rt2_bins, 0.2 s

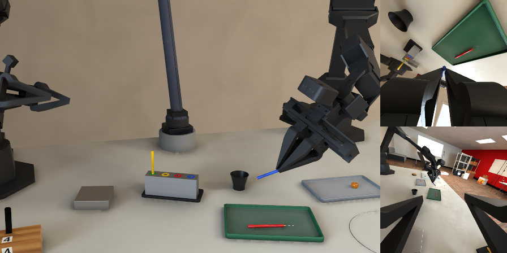R 266 -321 1015, 54 83 -13, 82 -48 31, 66. L 418 38 900, -12 -70 -70, 94 15 -32, 4. Camera 932 -352 1162, -88 37 -29, 38 92 1

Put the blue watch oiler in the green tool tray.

0 128 128 128 128 128 128 0 132 132 109 124 88 88 255
